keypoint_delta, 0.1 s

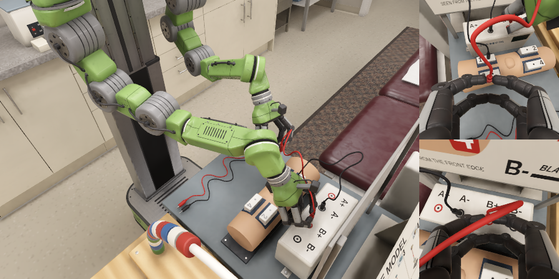R 206 692 386, 48 83 -26, -50 2 -87, 6, tips 19 -12 131, 18 11 132, -18 6 130, -18 -6 130. L 166 647 604, 29 81 -50, -86 0 -51, 7, tips 18 11 131, 18 -11 131, -18 -7 131, -18 4 131. Base. Camera 1566, -5 70 71, 100 7 0

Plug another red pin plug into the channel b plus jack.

R499507499498500495504500506t500505498i500491495m500493496r500507496 L500500500506500504494500497t500496498i500508495m500508496r500492495 B500500500
